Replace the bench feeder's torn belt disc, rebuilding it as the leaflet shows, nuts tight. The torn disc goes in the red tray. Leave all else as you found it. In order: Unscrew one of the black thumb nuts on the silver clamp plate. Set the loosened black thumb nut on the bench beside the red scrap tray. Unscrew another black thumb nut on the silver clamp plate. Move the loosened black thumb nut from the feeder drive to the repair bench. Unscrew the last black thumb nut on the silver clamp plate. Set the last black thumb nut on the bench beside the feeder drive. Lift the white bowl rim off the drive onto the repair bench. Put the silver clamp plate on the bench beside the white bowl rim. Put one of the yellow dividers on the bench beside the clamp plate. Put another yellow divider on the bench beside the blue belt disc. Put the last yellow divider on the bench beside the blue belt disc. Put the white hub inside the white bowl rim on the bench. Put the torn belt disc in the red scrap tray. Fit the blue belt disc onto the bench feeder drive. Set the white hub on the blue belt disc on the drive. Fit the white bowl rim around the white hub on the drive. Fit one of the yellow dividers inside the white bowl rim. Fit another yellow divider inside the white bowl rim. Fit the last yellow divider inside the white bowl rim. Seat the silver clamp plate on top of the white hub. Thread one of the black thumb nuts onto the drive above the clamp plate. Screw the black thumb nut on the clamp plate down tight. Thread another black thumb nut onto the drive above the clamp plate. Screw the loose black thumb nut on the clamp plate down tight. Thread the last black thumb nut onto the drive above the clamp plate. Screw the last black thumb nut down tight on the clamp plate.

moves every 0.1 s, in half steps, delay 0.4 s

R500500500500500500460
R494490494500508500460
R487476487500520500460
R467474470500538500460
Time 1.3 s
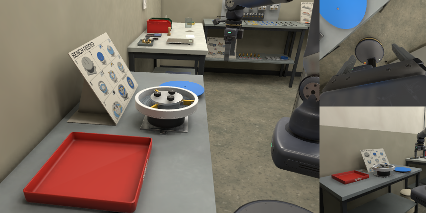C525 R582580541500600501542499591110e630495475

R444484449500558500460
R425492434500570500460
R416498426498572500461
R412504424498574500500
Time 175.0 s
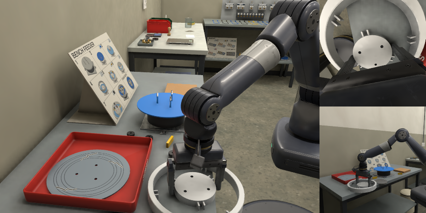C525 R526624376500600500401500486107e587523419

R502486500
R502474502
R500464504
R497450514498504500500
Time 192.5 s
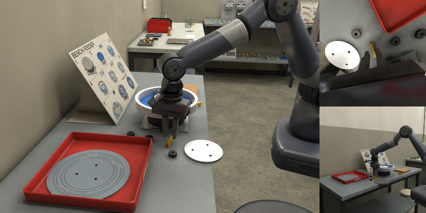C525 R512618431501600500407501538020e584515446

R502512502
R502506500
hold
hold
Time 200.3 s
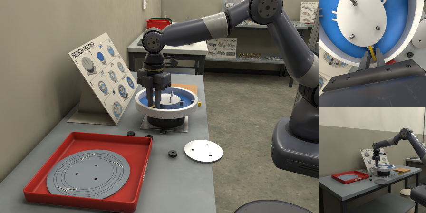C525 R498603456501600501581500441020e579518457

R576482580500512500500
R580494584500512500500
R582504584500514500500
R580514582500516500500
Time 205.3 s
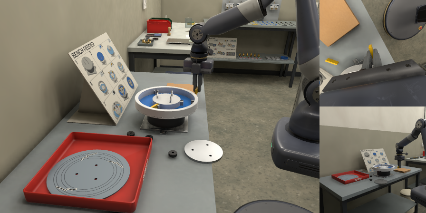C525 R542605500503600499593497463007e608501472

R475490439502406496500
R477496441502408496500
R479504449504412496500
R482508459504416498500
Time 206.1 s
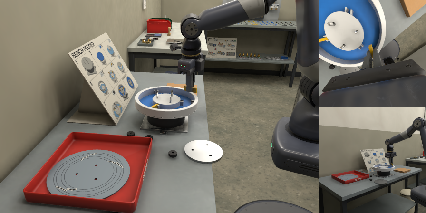C525 R531595474505599511545488588007e605501461

hold
hold
R500500502
R498502500500500502500
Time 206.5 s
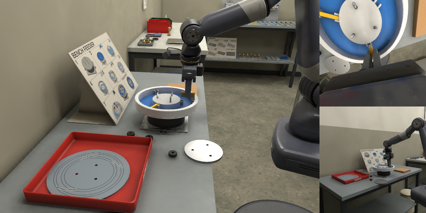C525 R529598470502599515511485598007e604501459

R500506500
R502508500
R504508502
R506506500
R506506500
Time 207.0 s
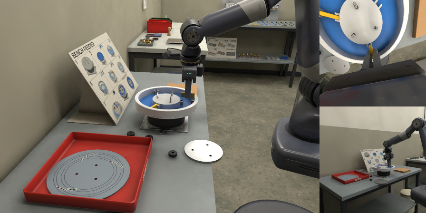C525 R529598470501599514511485598007e604501459

R502508500
R500508498
R500504496
R500502496496500500500
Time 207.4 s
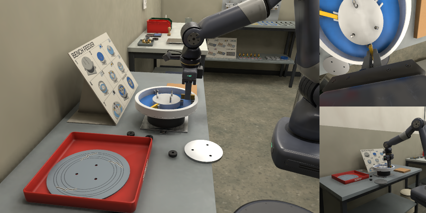C525 R529600470501599515511485598007e604501459

R500504496492500502500
R500508500486500501500
R502510502482502503500
R500516504484502503500
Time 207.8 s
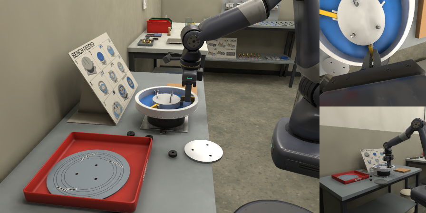C525 R529602470501599515511486598007e603502459

R502516504490502501500
R502510502
hold
hold
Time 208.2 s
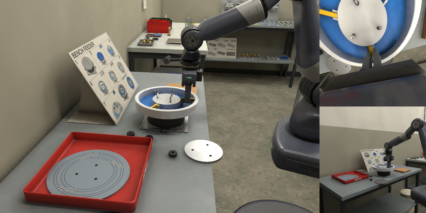C525 R529604469500600505511495599007e603502461

R502502500500500500515
R502502500500500500513
hold
hold
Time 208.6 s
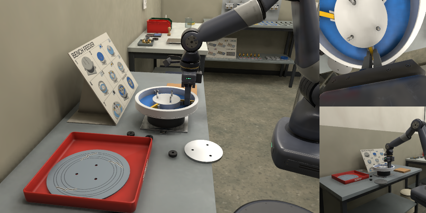C525 R529606470499600501512499599007e602502462

R502496502
R502492502
R502482500
R502472500
R502462500500490500500
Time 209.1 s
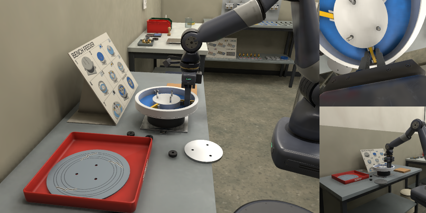C525 R529606469499600501512499599020e602503462

R500454502498472500500
R491456512498452500500
R476466531500434500500
R457478556500426500500
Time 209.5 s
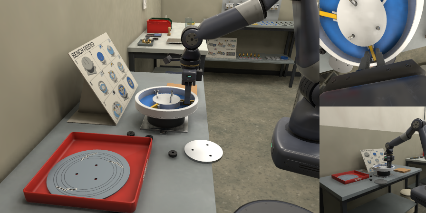C525 R529603470499600501512499599020e603502462

R436488581500424500500
R423496594500426500500
R419502598500426500500
R419510598500426502500
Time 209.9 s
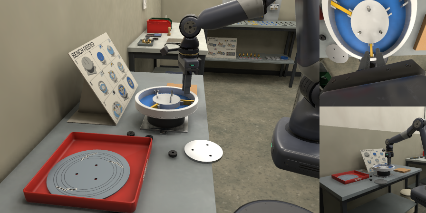C525 R526594472499600500479500598020e604501463

R421518598500424502500
R430530589502420502500
R442546573502418502500
R462562548502416502500
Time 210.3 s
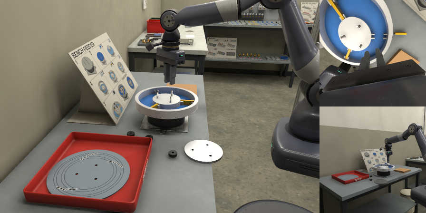C525 R511593492500600499430501571020e590511472

R483578523502414502500
R496576506502424502500
R500562500500444502500
R502540498500466502500
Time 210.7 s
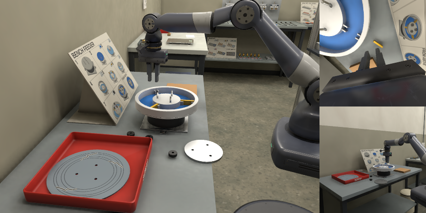C525 R495600511501600499402501521020e575528483

R502518498
hold
R502498500500500500500
hold
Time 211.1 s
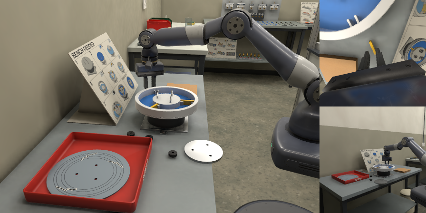C525 R493615514501600500406501467020e570535485

hold
R502506500
R502514502
R502520502
R502522500
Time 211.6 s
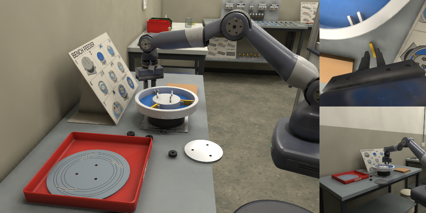C525 R493618513500600500408500461020e570536485

R502518500
R502512500
R502506500
hold
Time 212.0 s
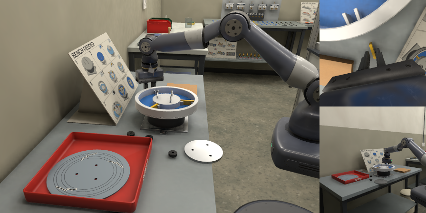C525 R493621514500600500408500461020e569537485

hold
hold
R502498500500500500480
hold
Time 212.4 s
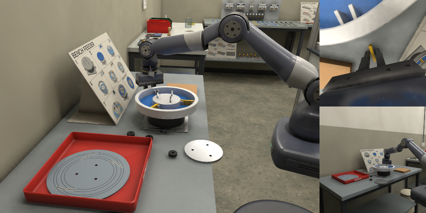C525 R493624514500600500408500461020e569538486

hold
hold
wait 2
R502496500
R502490500
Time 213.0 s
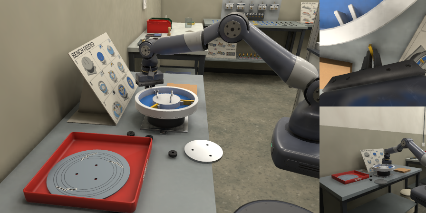C525 R493624514501600500408500461008e569538486

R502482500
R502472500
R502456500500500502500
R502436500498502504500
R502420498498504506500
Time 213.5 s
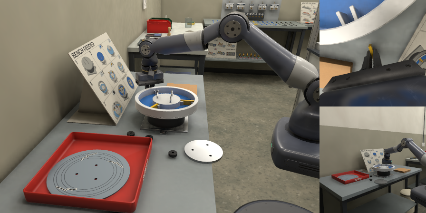C525 R493623514500600500408500461007e569538485

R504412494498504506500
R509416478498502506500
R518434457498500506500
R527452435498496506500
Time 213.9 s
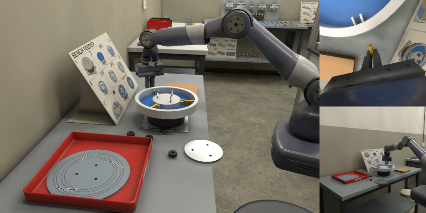C525 R493612513498600499407498462007e571534485

R534468418498494506500
R536486418498494506500
R529500431498494506500
R518512455496498504500
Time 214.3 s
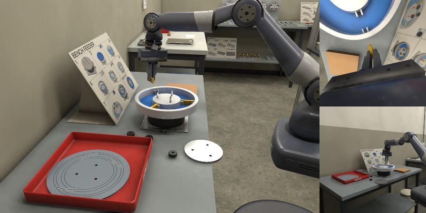C525 R495596507494600498407493463007e577525482

R509524480496502504500
R504524494498504504500
hold
hold
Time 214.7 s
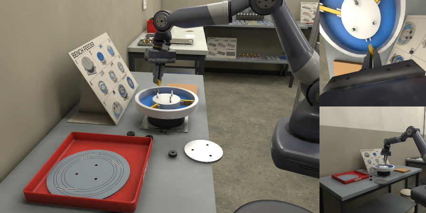C525 R501594491489599496409489459007e587514473

hold
hold
R502502502
R502504504
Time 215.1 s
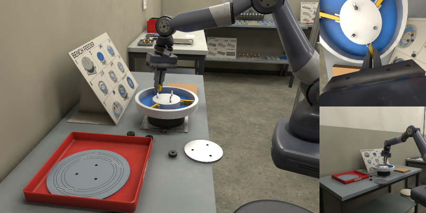C525 R502598489487599495409486461007e588513472

R502506504
R502508502
R502508502
R502506504
R502508504
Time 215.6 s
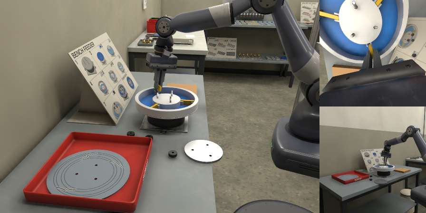C525 R501599490487599495409486461007e587513472

R502510502
R504506500
R508502500
R508502502500500498500
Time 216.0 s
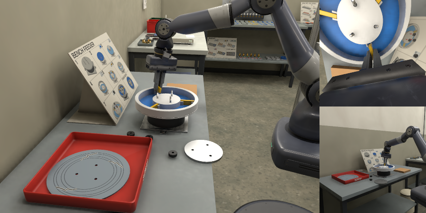C525 R501600490487599495409486461007e587513473

R508504502502500492500
R502508500507498486500
R500512498509498482500
R500516498507500486500
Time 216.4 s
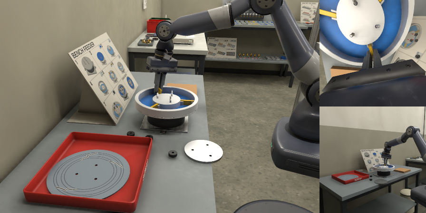C525 R502602490488599495409487461007e587513473

R500516500502500492500
hold
hold
R502502500
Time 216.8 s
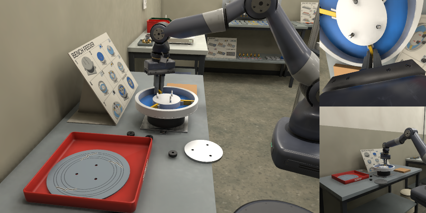C525 R502604490498600499408498460007e583517472

hold
R502502500500500500514
R502502500500500500513
hold
R502500500
R502498500
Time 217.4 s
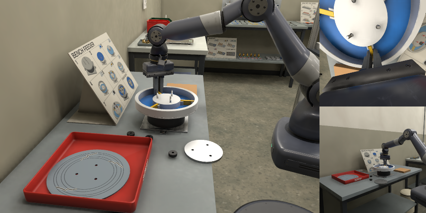C525 R502606490500600500408500460007e580519472

R502494500
R502486500
R502476500
R504466498502500500500
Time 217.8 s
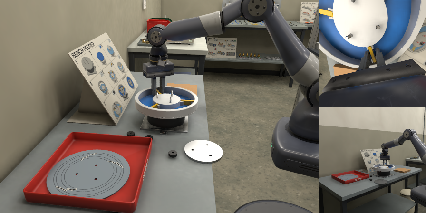C525 R502606490500600500408500460020e580519472

R510456493510496500500
R521450481518492499500
R542456456526484493500
R561468435535478486500
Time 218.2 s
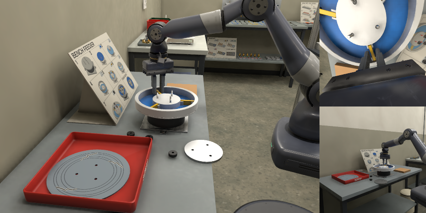C525 R502603490501600500408501460020e581518472

R570480423541472484500
R572490417543468482500
R574496416543464482500
R572500417545460484500
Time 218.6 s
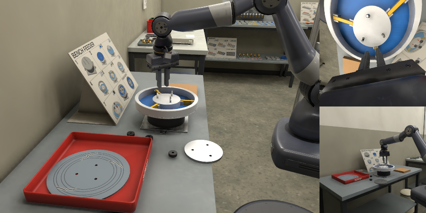C525 R508594483503599516412510453020e587512466

R570506417547456484500
R566510417549454486500
R562514419551450491500
R560516421550446493500
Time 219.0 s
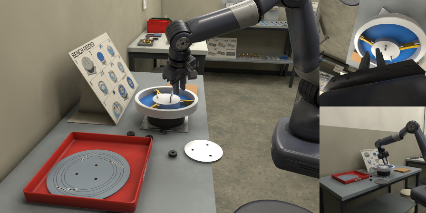C525 R523592465507588548429538440020e595506452

R554522421550444493500
R550526420550442494500
R546532422548442496500
R544536424548440498500
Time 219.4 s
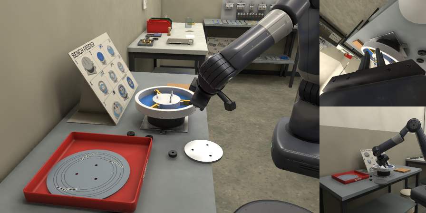C525 R536594446490564576456566439020e601506437

R540544426548440498500
R536554430548440500500
R529568435546442500500
R523574445544448498500
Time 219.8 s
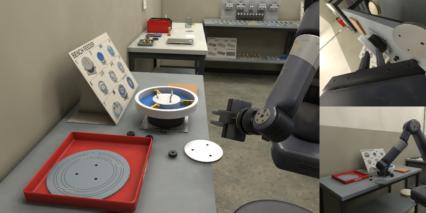C525 R547601428456533583484588456020e605510419

R512570467534462498500
R501558486520478499500
R498532498510490499500
hold
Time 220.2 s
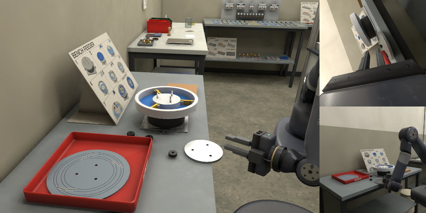C525 R554614413422507563497599486020e610524398

hold
R500500502
R498500504
R488500509
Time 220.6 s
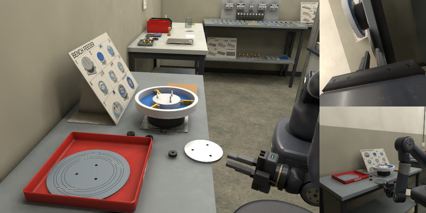C525 R555624409414499551499600501020e609539386

R477498515
R473498517
R475500517
R479500515
R485500511
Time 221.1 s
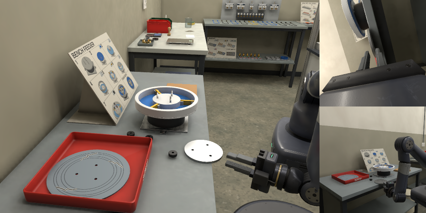C525 R554624410414500551500600500020e608539387

hold
hold
hold
R500498502500500500480
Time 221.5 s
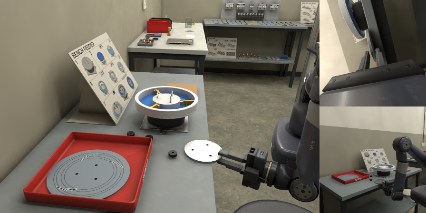C525 R548624413414500551500600500020e603539390

hold
hold
hold
hold
hold
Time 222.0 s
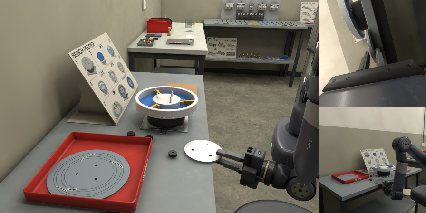C525 R547624414414500551500600500019e602539390

R502496502
R502492502
R500484500
R500474500
R500460502
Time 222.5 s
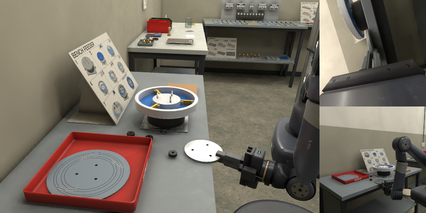C525 R547624414414500551500600500008e602539390

R500444504
R495428514
R489416525
R478416543500502500500
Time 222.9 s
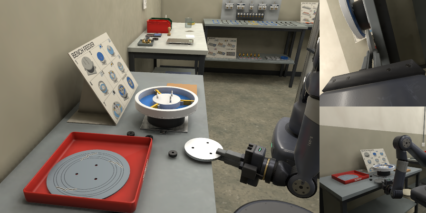C525 R547621413414500551500600500008e603536392

R469428559500504500500
R460442570500504500500
R454454580500506500500
R454466584500506500500
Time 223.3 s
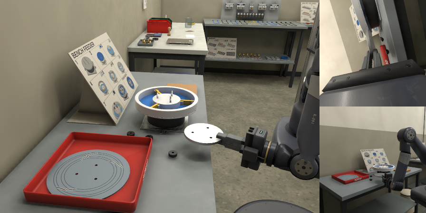C525 R546607416414500551500600500008e606523401

R452474586500506500500
R452480588500506500500
R450486588498506500500
R452494586
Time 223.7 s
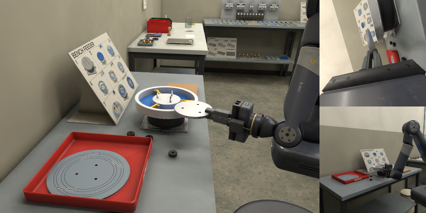C525 R538594430416502553502600499008e605511418

R454502580500504500500
R463510566500504500500
R476518545
R489518523500502500500
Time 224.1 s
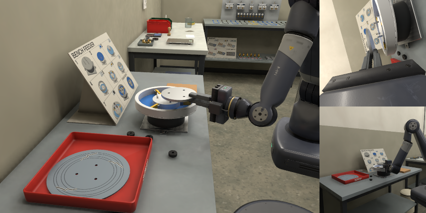C525 R528590447418503557503600499008e600508432

R496510508
hold
hold
hold
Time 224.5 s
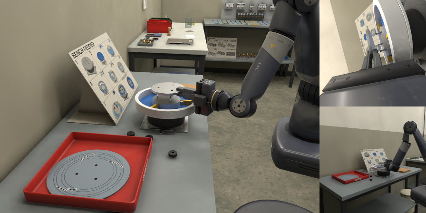C525 R519591464419504559503600498008e594509440

hold
R502500500
R502504500
R502506502
R502506502
R502504502
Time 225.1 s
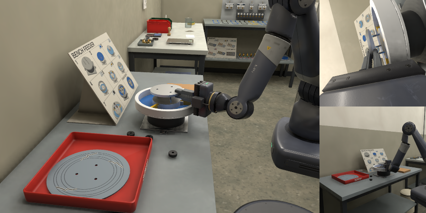C525 R518593464420505559504600498008e592510440

R502502500
R502502500500502500500
R502502502498500498500
R502502502496500496500
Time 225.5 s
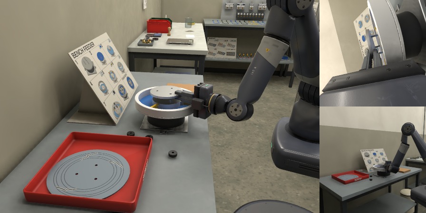C525 R518595464420505559504600498008e591511439

R502500502494500494500
R502498500494500494500
hold
hold
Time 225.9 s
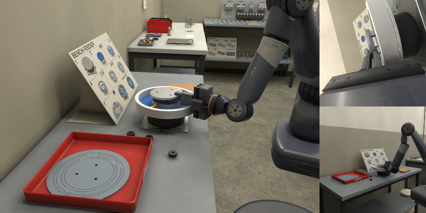C525 R518596464420506560505600497008e591512439

R502500502500500500500
hold
hold
hold
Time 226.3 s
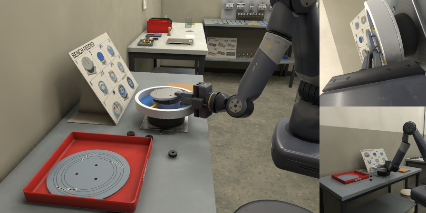C525 R518596464421511560509599493008e593509440

hold
R502496502
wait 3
R502498504496498496514
R504498504494498492511
R504498502493500490500
